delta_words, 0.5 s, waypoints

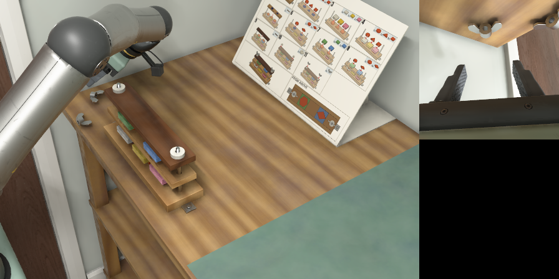R -280 759 1142, -71 69 16, -22 0 -98, 64. Camera 1662, 0 65 76, 100 0 0

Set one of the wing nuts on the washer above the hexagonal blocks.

R left 2 down 66 away 2 tipaway 1 cw 1 tipleft 3
